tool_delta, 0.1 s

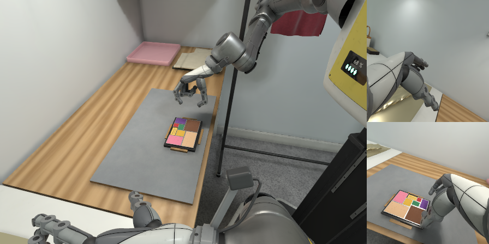R 19 445 606, -9 94 -34, -96 0 26, 34, tips 14 16 125, 16 85 126, 7 47 78, -11 43 70. L -125 278 136, -66 39 64, 75 34 57, 104, tips 9 10 133, 25 -112 135, 7 -113 135, -11 -113 131. Base. Camera 555, -1 66 75, 100 1 0

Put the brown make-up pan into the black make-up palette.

R489512478t500499501i499500500m500500502r500500501 L500500500 B500500500
